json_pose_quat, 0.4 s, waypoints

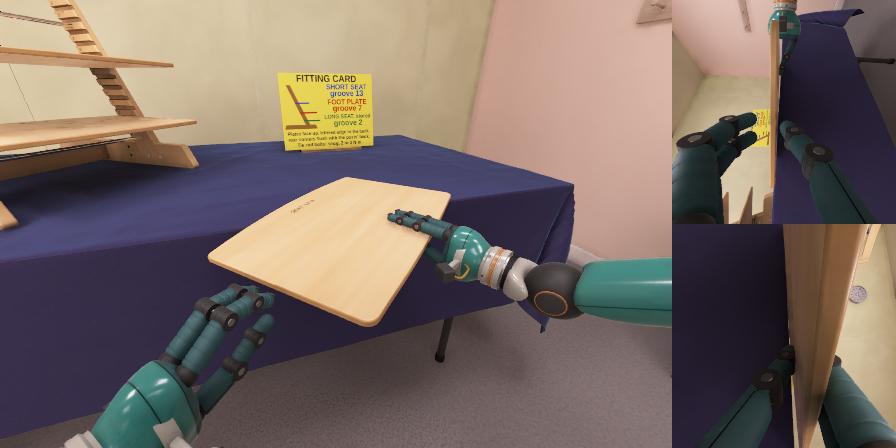R 606 -236 -6, 85 53 -1, 1 0 100, 3, tips 0 7 150, 12 27 158, -12 27 158. L 433 18 -11, 73 -68 -1, -1 1 -100, 25, tips 0 4 152, 12 -38 147, -12 -38 147. Base. Head -12 26. Camera 190 -20 231, 88 -19 -44, -21 -98 0
{"right": {"position": [0.606, -0.236, -0.006], "rotation": [0.341, 0.343, 0.621, 0.617], "gripper": 0.003, "thumb": [0.000, 0.007, 0.150], "index": [0.012, 0.027, 0.158], "middle": [-0.012, 0.027, 0.158]}, "left": {"position": [0.433, 0.018, -0.011], "rotation": [0.281, -0.284, 0.652, -0.645], "gripper": 0.025, "thumb": [0.000, 0.004, 0.152], "index": [0.012, -0.038, 0.147], "middle": [-0.012, -0.038, 0.147]}, "base": [0.000, 0.000, 0.000], "head": [-0.214, 0.453]}

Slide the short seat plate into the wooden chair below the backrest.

{"right": {"position": [0.606, -0.236, -0.005], "rotation": [0.341, 0.341, 0.619, 0.621], "gripper": 0.000, "thumb": [0.000, 0.060, 0.101], "index": [0.012, -0.030, 0.136], "middle": [-0.012, -0.027, 0.139]}, "left": {"position": [0.508, -0.053, -0.012], "thumb": [0.000, 0.003, 0.152]}}
